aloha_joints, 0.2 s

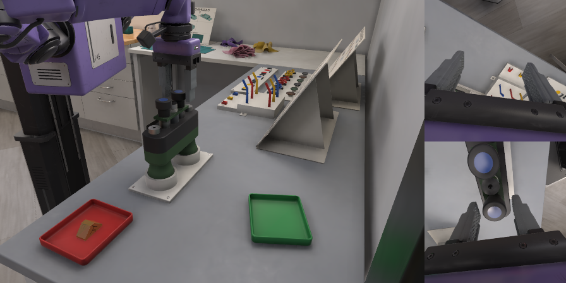R joints 129 67 64 124 -36 -111 18, 404 -247 1047, 0 0 -100, -95 32 0, 52. L joints 142 40 68 124 100 99 -138, 345 98 1114, 0 0 -100, 0 100 0, 94. Torso joints 748. Base. Camera 546 -909 1269, -8 89 -46, 99 10 2
[2.485, 0.698, 1.191, 2.156, 1.743, 1.732, -2.400, 1.00, 2.255, 1.166, 1.122, 2.170, -0.629, -1.929, 0.322, 0.55, 0.748, 0.000, 0.000, 0.000]

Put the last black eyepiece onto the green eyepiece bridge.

[2.485, 0.698, 1.191, 2.156, 1.743, 1.732, -2.400, 1.00, 2.265, 1.164, 1.123, 2.166, -0.614, -1.939, 0.325, 0.55, 0.748, 0.000, 0.000, 0.000]
